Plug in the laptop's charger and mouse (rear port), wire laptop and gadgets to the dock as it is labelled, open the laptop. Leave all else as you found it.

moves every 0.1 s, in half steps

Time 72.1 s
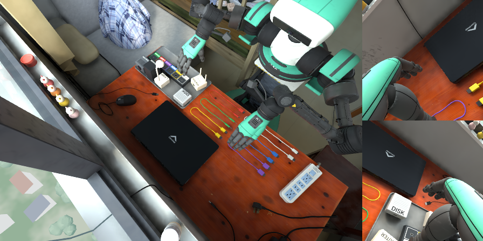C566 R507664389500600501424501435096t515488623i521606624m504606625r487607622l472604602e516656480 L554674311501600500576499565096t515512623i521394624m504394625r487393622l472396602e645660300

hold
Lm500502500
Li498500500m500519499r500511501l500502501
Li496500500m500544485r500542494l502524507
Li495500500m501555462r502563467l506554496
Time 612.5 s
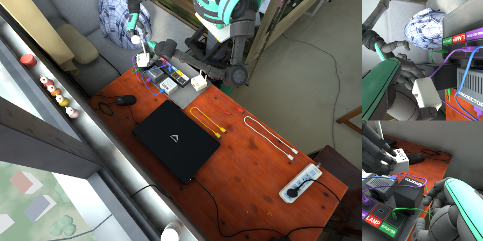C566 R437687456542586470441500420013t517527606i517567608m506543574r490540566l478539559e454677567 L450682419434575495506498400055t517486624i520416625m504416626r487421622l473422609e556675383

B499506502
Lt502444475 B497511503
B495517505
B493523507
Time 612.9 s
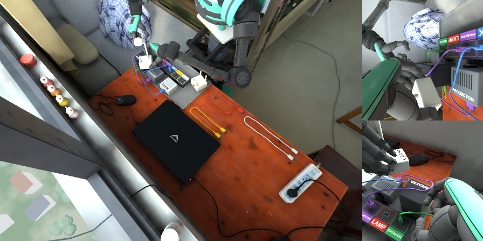C566 R441687451542585470441500419013t517527606i517567608m506543574r490540566l478539559e457677563 L455682414434575494507498400055t516486624i521416625m504416626r487421622l473422609e560675380

B492529509
B490534511
L503498499 B489539513
B488543514
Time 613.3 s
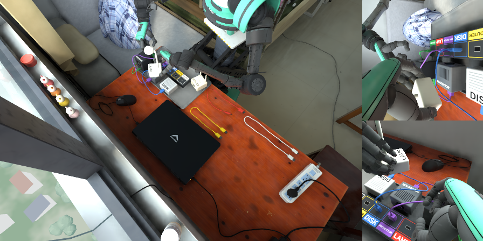C566 R454687437543585471444500417013t517527606i517567608m506543574r490540566l478539559e465677550 L469682400435575492511498401055t516486624i521416625m504416626r487421622l473422609e574675371

B487547514
B485550515
B484553517
B484555518
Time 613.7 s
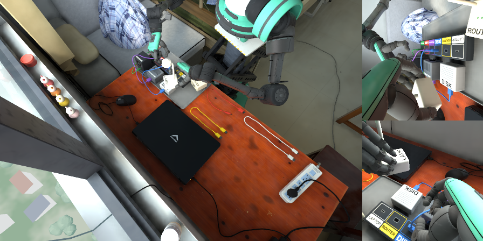C566 R474687418545586473448500414013t517527606i517567608m506543574r490540566l478539559e479677532 L490682382435575489515498401055t516486624i521416625m504416626r487421622l473422609e596675358

B484557518
B483558518
B483558519
B483558519
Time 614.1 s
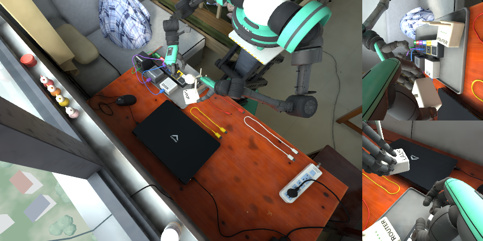C566 R497687397546586476453500412013t517527606i517567608m506543574r490540566l478539559e496677511 L516682361436575485521498402055t516486624i521416625m504416626r487421622l473422609e622675344

B484557518
B484556518
B485554517
B485551516
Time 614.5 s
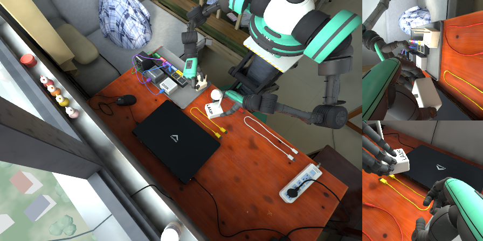C566 R520687378547586478458500409013t517527606i517567608m506543574r490540566l478539559e514677492 L541682344436575482526499403055t516486624i521416625m504416626r487421622l473422609e648675331

B486548515
B487544514
B489540513
B490535511
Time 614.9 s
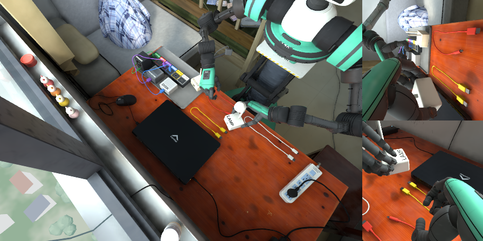C566 R537686366548586480461500408013t517527606i517567608m506543574r490540566l478539559e528677477 L559682332437575480529499404055t516486624i521416625m504416626r487421622l473422609e669675322

B492530510
B493524508
B495519506
B496513504
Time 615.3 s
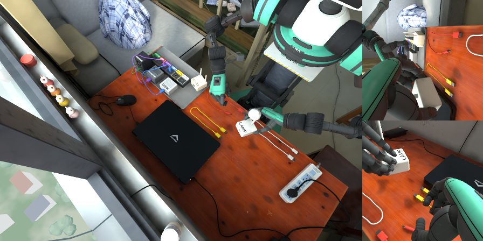C566 R549687357548586481463500407013t517527606i517567608m506543574r490540566l478539559e537677469 L572682324438575478532499405055t516486624i521416625m504416626r487421622l473422609e682675318

B498507502
Lt501444475
hold
hold
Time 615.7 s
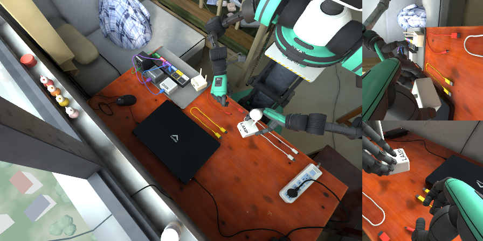C566 R550687357548586481463500407013t517527606i517567608m506543574r490540566l478539559e538677467 L573682324438575478532498405055t514486624i521417625m504416626r487420622l473422609e684675317

hold
hold
R499524502 L499508502
R494552505500502500500 L494518505
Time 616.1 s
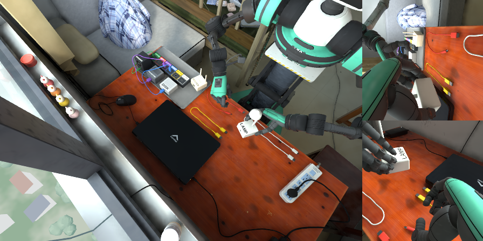C566 R550688357548586481463500407013t517527606i517567608m506543574r490540566l478539559e539677468 L573683324438575478532498405055t513486624i521417625m504416626r487420622l473422609e684675317

R491578508 L492522506t505444476i500534492
R491588508499502502500 L494522506499502502500
R494580506499502502500 L494522505
R496558505 L494520505
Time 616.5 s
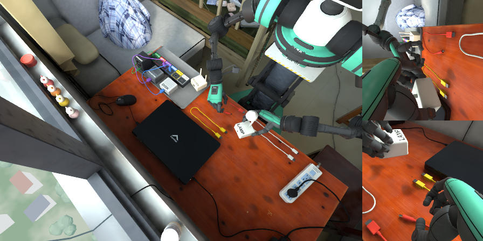C566 R548707358548586481462500407013t517527606i517567608m506543574r490540566l478539559e543681473 L571689325437575478531499405055t514487624i522417625m504416626r487420622l473422609e684677318

R497530503500502500500 L497510503
R499510502
Lt506443475m500521494
L502498501
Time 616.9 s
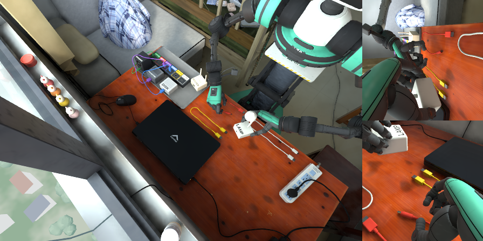C566 R548709358548586480461500408013t517527606i517567608m506543574r490540566l478539559e544681474 L570690325437575478531499405055t514487624i522417625m504416626r487420622l473422609e683677319

hold
hold
L499498502
hold
hold
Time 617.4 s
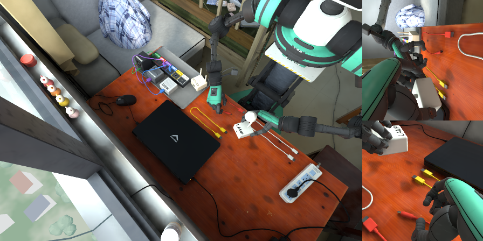C566 R548709358548586480461500408013t517527606i517567608m506543574r490540566l478539559e544681474 L570690325437575478531499405055t515487624i522417625m504416625r487420622l473422609e683677319

hold
R509504497
R521512492
R531520489
R531526489
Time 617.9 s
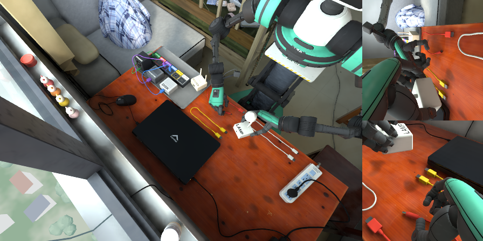C566 R552711357548586480461500408013t517527606i517567608m506543574r490540566l478539559e546683473 L570690325437575478531499405055t515487624i522417625m504416625r487420622l473422609e683677319

R523528493
R509526497 Lt506443475
R503522499
R500518500
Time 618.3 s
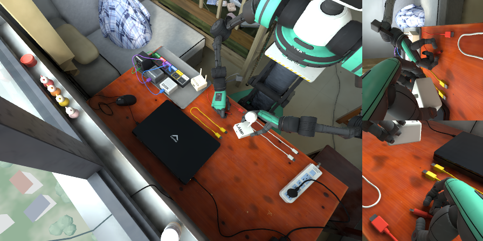C566 R555717356548586480461500408013t517527606i517567608m506543574r490540566l478539559e548685472 L570690325437575478531499405055t517487624i522417625m504416625r487421622l473422609e683677319

R500512500
R500508500
hold
R501508503
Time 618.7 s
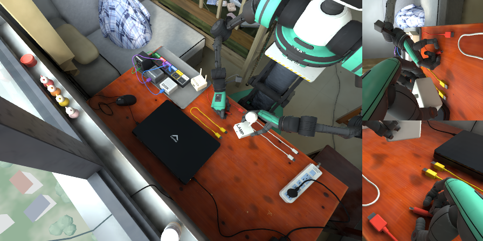C566 R555718356548586480461500408013t517527606i517566608m506543574r490540566l478539559e548685472 L570690325437575478531499405055t517487624i522417625m504417625r487421622l473422609e683677319

hold
Rt500500501
hold
hold
R501504503503500499500t500504501i501495501
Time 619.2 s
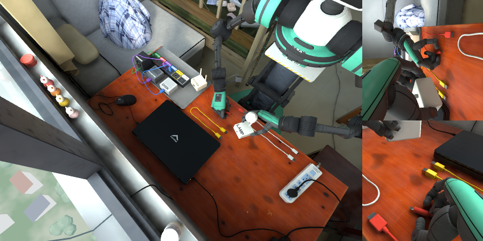C566 R555718356547586480461500408012t518528606i517567607m506543574r490540566l478539559e548685472 L570690325437575478531499405055t517487624i522417625m504417625r487421622l473422609e683677319

R501502503504498499500
Ri500495500
Rt499503500i500495500
Ri500495500
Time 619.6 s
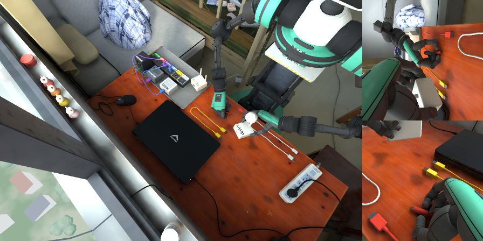C566 R555718356548586482462501407006t518532607i518561608m506543574r490540566l478539559e548685472 L570690325437575478531499405055t517487624i522417625m504417625r487421622l473422609e683677319

Ri500495500
Rt500503500i501495500
Rt500503500i501495500
Rt500504500i501495500
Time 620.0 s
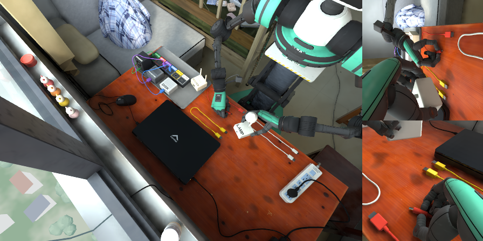C566 R555718356548586482462501407000t518534607i519555608m506543574r490540566l478539559e548685472 L570690325437575478531499405055t517487624i522417625m504417625r487421622l473422609e683677319

Rt500508495i501493495m500500499r500500499l501500499
Rt502519488i504483487m500500497r500500497l501500498
Rt504527478i506476477l501500497
Rt504528479i506475478m500500497r500500497
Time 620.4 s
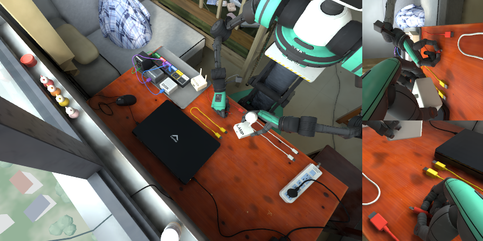C566 R555718356548586482462501407000t518536605i519554607m506543572r490540564l479539558e548685472 L570690325437575478531499405055t517487624i522417625m504417625r487421622l473422609e683677319

Rt504528479i507474477m500500497r500500497l500500498
Rm500500497r500500497l500500498
R502502501i507473476m500500497r500500497l500500498 Lt503443475m500520495
R500492500m500500497r500500497l501501498 L497498501500502500500
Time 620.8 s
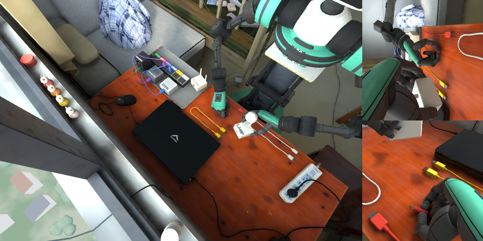C566 R555718356548586482462501407000t518537605i519555608m507543569r490540561l479540555e548685472 L570690325437575478531499405055t517487624i522417625m504417625r487421622l473422609e683677319

R497468495501498498500 L494496505500506500500
R488442479500492500500t504526479i507473476m500500497r500501497l500501498 L492494506500508500500
R474428456499480504500t503523483i506476480m500500497l500500498 L490494505500510500500
R459428435498468506500t503519487i505479484m500500497r500501497l500500498 L490496505499510502500
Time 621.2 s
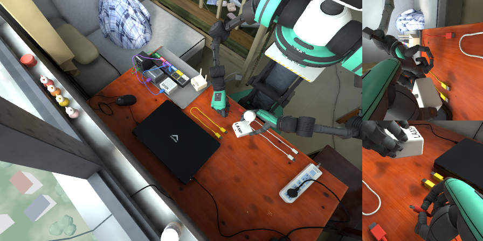C566 R552709352548586485469501405000t518538606i519555608m507543565r491541557l479541552e544684465 L569689326436575482526499403055t517487624i522417625m504417625r487421622l473422609e680677318

R452434424498462506500t502515491i504482488m500500497l500501498 L490496505499510502500
R453442421498462506500t502513492i504484489m500501498r499501498 L490496505500508500500
R460452420498462506500t502517489i504481486r499502499
R467460423498462508500t503520486i505479483m500502500l500501500
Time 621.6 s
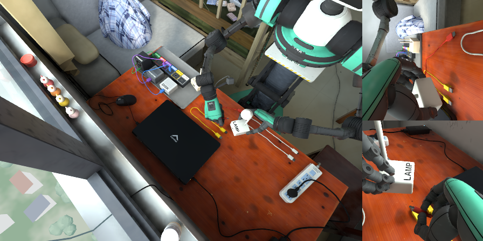C566 R543697335547588498496499400000t518537606i519554608m507544562r490542555l478542550e538677440 L566689327435575485521499402055t517487624i522417625m504417625r487421622l473422609e677677318

R473470425498462508500t503523484i506477481 L502496501
R479478433498466508500t504525481i506475478
R485486447498474506500t504528478i507473475r500500501
R490492465499482504500
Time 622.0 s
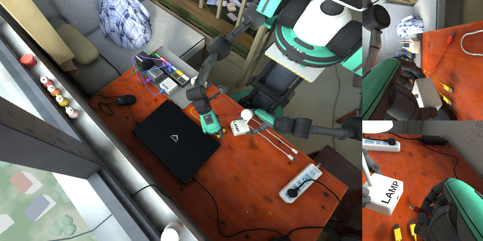C566 R539692323543590507519498402000t518537606i519554608m507546562r490543555l478542550e539665418 L567689327435575485521498402055t517487624i522417625m504417625r487421622l473422609e677677318

R497498484
R499500496499498502500t504526479i507473475
R499500502t503523483i506476479r500501499
Rt503519487i505479483m500500498r500501498l500500499 Lt502443475
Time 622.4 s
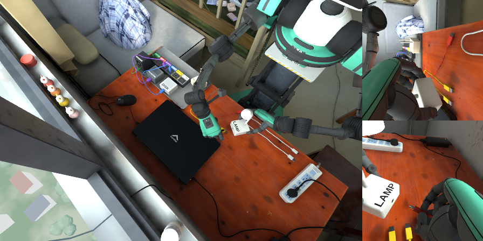C566 R538692319541591509525498403000t518537606i519555608m507546562r490543556l478542551e540662414 L567689327435575485521498402055t517487624i522417625m504417625r487421622l473422609e677677318

R501500503499502504500t502515491i504482487
R508500502499502510500t501512493i503485490m500500499
R515500505497502516500m500500501
R525500506495500522500
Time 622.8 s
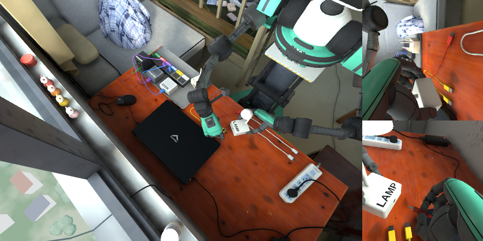C566 R539692320535593508524499403000t518536606i519554608m507546561r490544554l478543550e539664416 L567689327435575485521499402055t516487624i522417625m504416625r487421622l473422609e677677318

R529500507497500522500r500500501l501500501
R530500505497500516500t502516490i503483487m500500501
R522500505t502519488i504481485
R511500504499500502500t503520487i505480484
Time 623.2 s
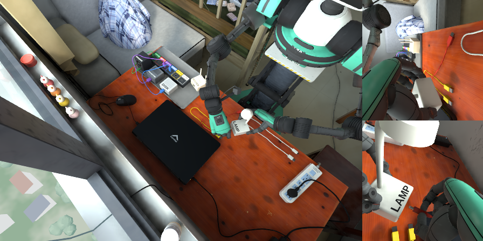C566 R544692321525597506525499403000t518536606i519554608m507546562r490543555l478543550e539667420 L567689327435575485521499402055t516487624i522417625m504416625r487421622l473422609e677677318

Rt502516491i503483488
Rt501513493i503485490
hold
Rt502513493
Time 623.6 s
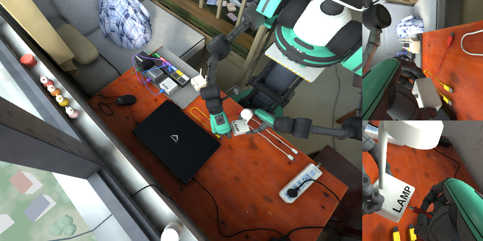C566 R544692321524597506524500403000t518536606i519554608m507546562r490543555l478543550e539667421 L567689327435575485521499402055t516487624i522417625m504416625r487421622l473422609e677677318

hold
R503498499501502498500
R503498497
R504498499
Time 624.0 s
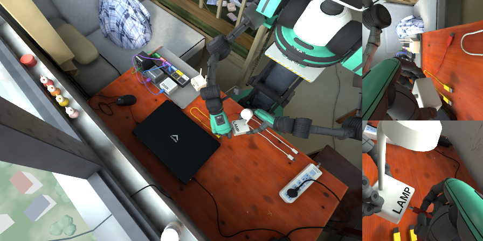C566 R545692321525597506524500403000t518536606i519554608m507546562r490543555l478543550e539667420 L567689327435575485521499402055t516487624i522417625m504416625r487421622l473422609e677677318

R504498501
R504498501
R504498501
R506498502
